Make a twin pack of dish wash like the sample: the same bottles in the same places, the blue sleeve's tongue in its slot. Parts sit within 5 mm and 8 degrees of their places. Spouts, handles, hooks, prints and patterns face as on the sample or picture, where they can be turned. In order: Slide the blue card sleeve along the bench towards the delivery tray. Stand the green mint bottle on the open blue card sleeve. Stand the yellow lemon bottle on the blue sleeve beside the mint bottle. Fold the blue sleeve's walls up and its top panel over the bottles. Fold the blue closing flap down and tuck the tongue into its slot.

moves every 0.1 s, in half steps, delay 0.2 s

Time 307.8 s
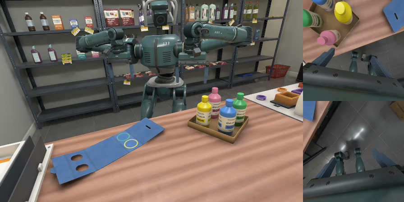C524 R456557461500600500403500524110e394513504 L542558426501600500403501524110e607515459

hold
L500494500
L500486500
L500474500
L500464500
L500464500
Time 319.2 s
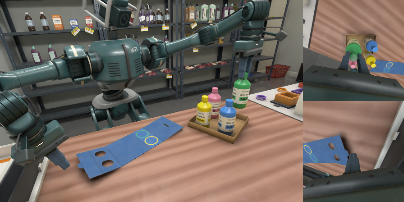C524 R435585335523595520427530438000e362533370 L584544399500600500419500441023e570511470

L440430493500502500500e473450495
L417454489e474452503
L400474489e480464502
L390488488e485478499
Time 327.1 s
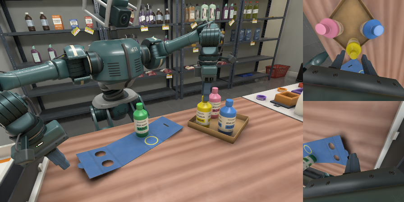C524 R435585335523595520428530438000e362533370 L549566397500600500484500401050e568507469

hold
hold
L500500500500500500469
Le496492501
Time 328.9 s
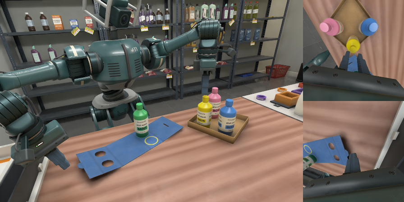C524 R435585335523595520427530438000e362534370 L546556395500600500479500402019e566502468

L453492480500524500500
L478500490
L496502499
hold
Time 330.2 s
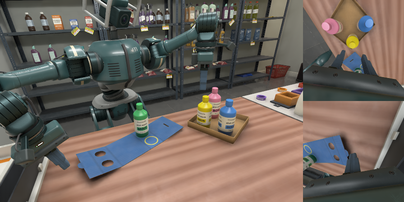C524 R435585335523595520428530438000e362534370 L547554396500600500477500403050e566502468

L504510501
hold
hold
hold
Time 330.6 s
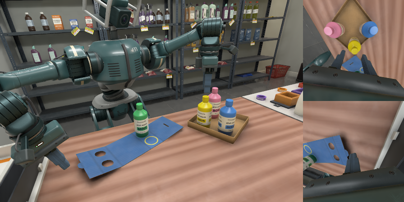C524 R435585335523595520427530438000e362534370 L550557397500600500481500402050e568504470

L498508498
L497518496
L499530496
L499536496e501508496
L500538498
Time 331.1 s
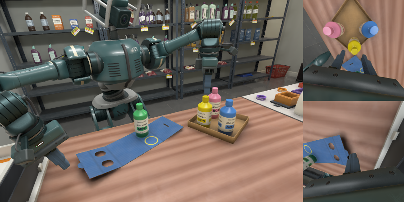C524 R435585335523595520427530438000e362534370 L550559397500600500481500402050e568506470

L500532498
L500522498
L500514500
L500508500
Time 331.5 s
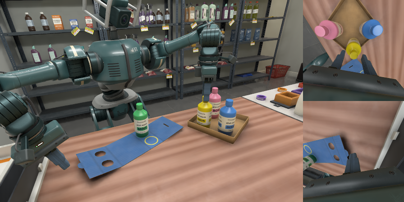C524 R435585335523595520427530438000e362534370 L550566396500600500481500402050e569508469

hold
hold
L500498500500500500469
hold
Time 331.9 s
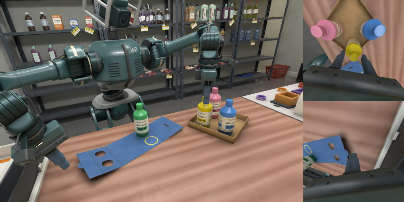C524 R435585335523595520428530438000e362534370 L550568396500600500481500402050e569508469

hold
L500500500
hold
hold
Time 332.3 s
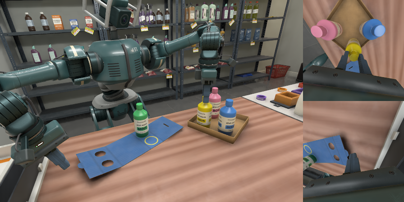C524 R435585335523595520428530438000e362534370 L550568396500600500481500402023e569508469

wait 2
L500492500
L500482500
L498466498
L494454499
L487448494500506500500
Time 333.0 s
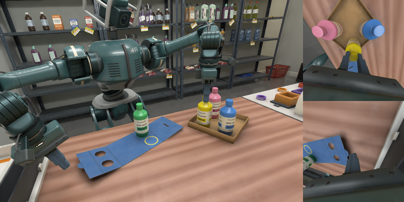C524 R435585335523595520427530438000e362534370 L550566396500600500481500402023e568507469

L478450492500512500500
L465462486500520500500e482478481
L452476481498526500500e479482474
L443488476500530500500e477490466
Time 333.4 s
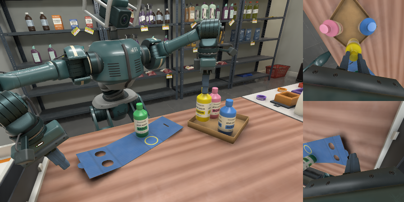C524 R435585335523595520427530438000e362534370 L547557396500600500477500403023e567504468

L434498474500534500500e476498462
L432500472500536500500e474498458
L432502474500536500500e472498459
L432500474500534500500e467498457
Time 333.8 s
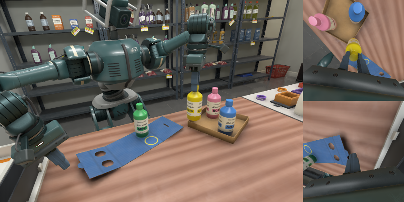C524 R435585335523595520427530438000e362534370 L536554391500600500457500410023e562502461

L432502474500534500500e465500458
L432502472498536500500e466502460
L432502472498536500500e463504458
L434504474500536500500e462506458
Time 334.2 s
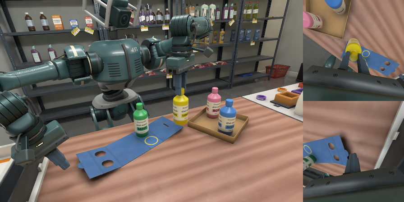C524 R435585335523595520427530438000e362534370 L520555385500600500433500425023e554502450

L434508476500536500500e460506459
L438516475500534500500e462510462
L443524478500534500500e465516464
L454530482500532500500e472520471
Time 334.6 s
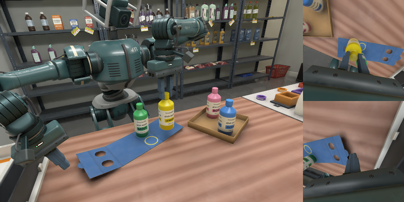C524 R435585335523595520427530438000e362534370 L508556380500600500418500443023e548503443

L464530484500526500500e477518478
L476524490500518500500
L483516495500512500500
L491508498
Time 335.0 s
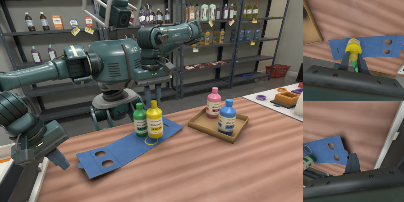C524 R435585335523595520427530438000e362534370 L498562376500600500407500462023e541506437

L498502498500502500500
hold
hold
L498500502
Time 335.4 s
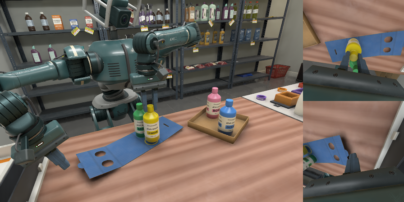C524 R435585335523595520428530438000e362534370 L496564375500600500405500468023e540508435

L497504505
L495508507
L495512507
L495514505
L497514505
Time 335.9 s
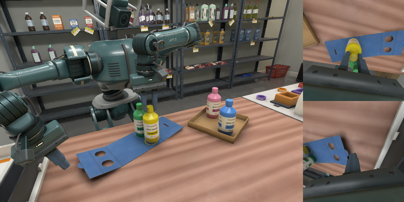C524 R435585335523595520428530438000e362534370 L495566376500600500405500468023e540508435

L496510503
L498506500
hold
hold
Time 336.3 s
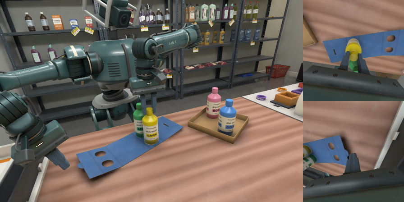C524 R435585335523595520428530438000e362534370 L495568376500600500405500468023e540509435

L500498500
hold
hold
hold
L500500500500500500523
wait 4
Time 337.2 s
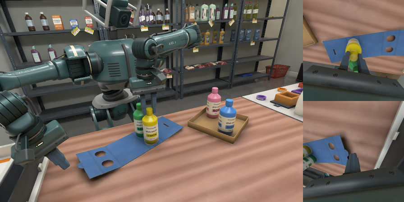C524 R435585335523595520428530438000e362534370 L494568376500600500405500468023e541509435

hold
hold
hold
L500496500
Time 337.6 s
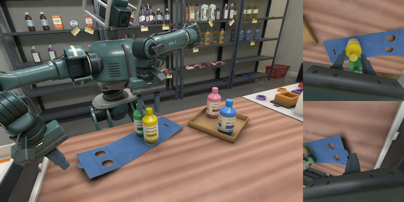C524 R435585335523595520428530438000e362534370 L495568376500600500405500468046e541509435

L500484500
L501470506498500502500
L509454517497498505500
L521452533496494509500
L534466550492490514500
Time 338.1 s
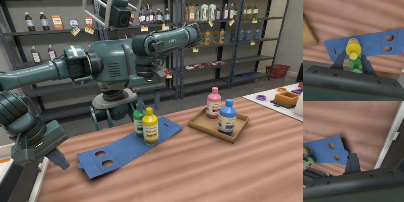C524 R435585335523595520428530438000e362534370 L495564377499600500405499468046e542507437

L543492565489488518500e586500577
L546512573488488521500
L546528573488486523460
L544544569488486525460
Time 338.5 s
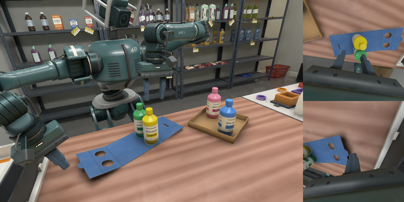C524 R435585335523595520428531438000e362533370 L501558386491599494408489462046e554506447

L540556562487484527460
L535564556487484527463
L534570552486484525500e545560605
L534574549486484525500e532560606
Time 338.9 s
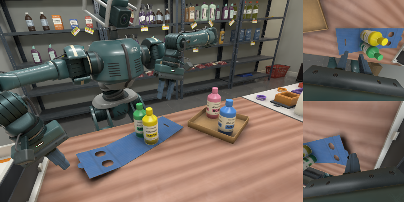C524 R435585335523595520428531438000e362533370 L509567400475595482416470455027e571515468

L531574547486484525500e523558608
L531570545486484525500
L528562539488486523500
L522546530491490516500
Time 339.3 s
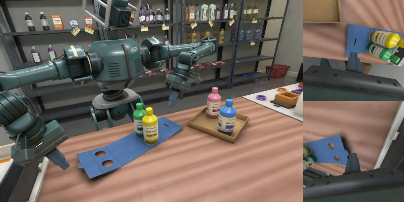C524 R435585335523595520428530438000e362534370 L517583412459586468431448450000e579531496

L512528518496494509500
L505512507
hold
hold
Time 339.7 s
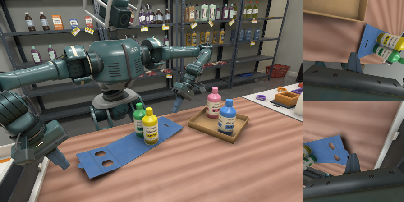C524 R435585335523595520428530438000e362534370 L520592418453579460440438449000e578535506

hold
R502512502 L493508497502500498500
R505524503 L486518492
R507538505502500498500 L479526488503500495500
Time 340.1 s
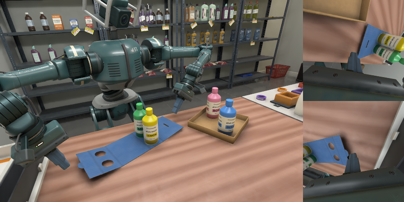C524 R435586335523595520427530438000e362534370 L520592418454579461440439449000e578535505

R509542506 L477526486505500495500
R512538508502500498500 L477518484
R514526510502500498500 L481510485502500498500
R514516510502500498500 L485504487
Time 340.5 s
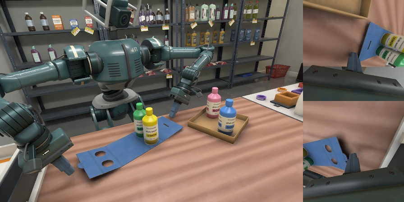C524 R437594337524595521428532439000e363536369 L516597415456582463438442447000e579537498

R514508510502500498500 L486500490498500500500
R512494510502500498500 L490490492495500507500
R510480510 L493478493490500512500
R512466510 L492466489485500517500
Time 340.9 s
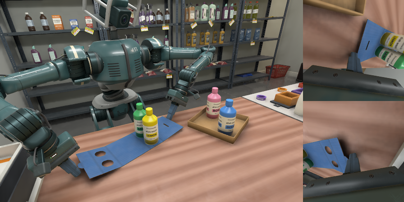C524 R440596338525594522428534439000e363537369 L513597413456581462438442447000e579537495

R515456513504500497500 L487460486481500520500
R517448515505500495500 L480458481480500522500
R517446515505500493540 L476458480480500522500e500502512
R521442516506500491540 L471456477482500522500
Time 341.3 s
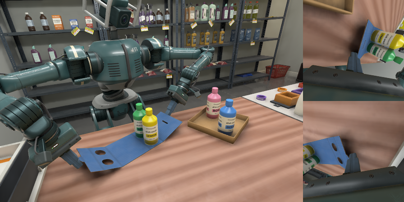C524 R442587341527593523429536440000e363535369 L511589410445569453447428455000e579539500

R524442518508500490540 L468458473483500519500
R529444523510500490540 L463462468485500519500
R534446528510500488540 L461466467485500517500
R539452531510500488540 L459474467487500515500
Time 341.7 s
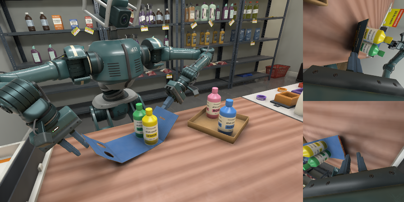C524 R447575345533590528431544442029e364533368 L504581405436555446458416465000e578540498

R541458533510500488540e511490494 L459484467490500512500
R544464536510500488540e513490493 L463492468492500510500
R548468538510500488538e511492494 L468498473495500507500
R551476543512500488500 L476510480497500505500
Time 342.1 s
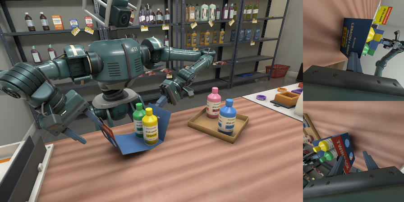C524 R454567351540585534435552445060e366532367 L497577399432545442465411471000e578542492

R556480546511500486500 L483518487
R558488550510500488500 L490530492
R563492551508500490500 L495532495e495508487
R565498553505500493500 L497532496
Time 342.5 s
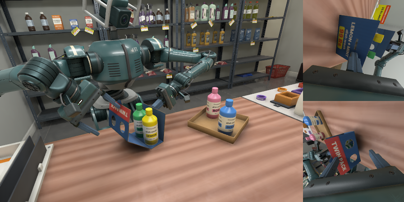C524 R465562360547578540440562449094e369531366 L492579395431542441468409473000e577544486

R565502555503500495500 L498526498
R561506552 L498516500
R556506546 L500506500
R551510543498500502500e546490485
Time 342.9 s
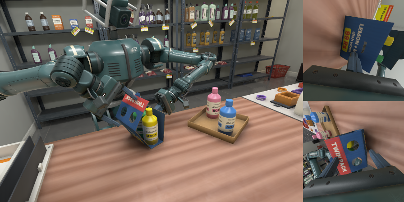C524 R479562373550575543443566452094e378532361 L492585395431542441468409473000e576547484

R546512540495500507500
R539512531491500508500
R529510523491500508500
R514508511
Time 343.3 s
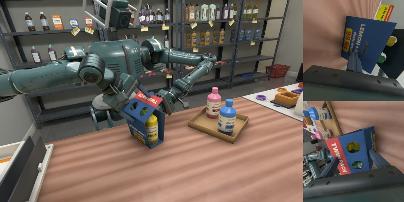C524 R489564381548578541441563449094e387530358 L492586395431542441468409473000e576547484

hold
R500500500
hold
R500500500
R498504498497500505500 L497498496
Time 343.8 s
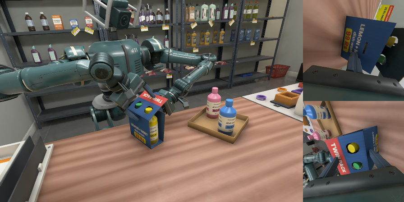C524 R491565383546580539439560448094e390529358 L492586395431542441468409473000e576547484

R495506497494500509491 L495498493
R495508497487498517500 L495498493
R493510495480498522479 L495498493500498500500
R493512495478500525500
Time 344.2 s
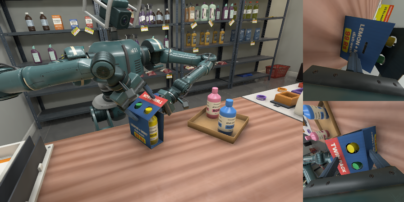C524 R490565382543583537437556447088e391528358 L491585394431542441468409473000e576547483

R493514495480500524480
R495518497487500517500
R500520500493500507500
R500518500497500505500 L502498500502500498500
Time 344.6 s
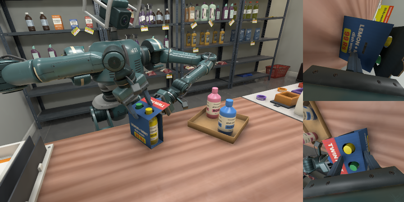C524 R489568381528593524429537439058e398523357 L491585393431542441468409473000e576546481

R500516500 L507498503505500495500
R500510500 L518494507512498488500
R500506500498500500500 L529492511519500480500
L543482512521500474500
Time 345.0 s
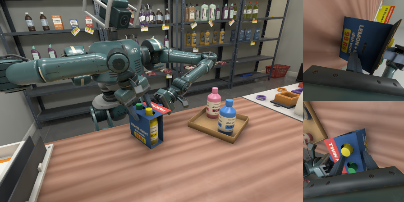C524 R489570381526594522429534439056e400523357 L492585394433547442464412469000e576543481

L552476515525500471500e505438505
L549470511525500471500
L540470505525500471500
L527472501525500473500
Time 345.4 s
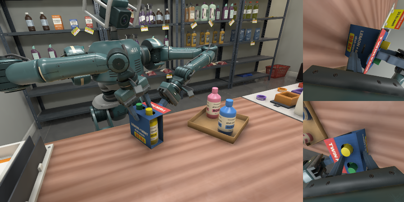C524 R489570381526594521429533438056e400523357 L501581396443566451450425457000e577535482

L516474499523500473500
L508480500519500480500
L504486499511500486500
L497496494
